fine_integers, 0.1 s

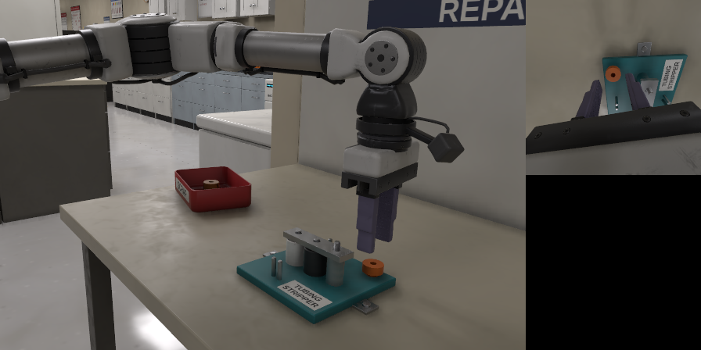R 638 -450 66, 1 0 -100, -100 8 -1, 38. Camera 112 -655 292, 78 57 -26, 60 -80 2
63784,-44988,6610,-21283,23062,-119,3838

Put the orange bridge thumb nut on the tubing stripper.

63820,-45032,4451,-21279,23063,-111,3838
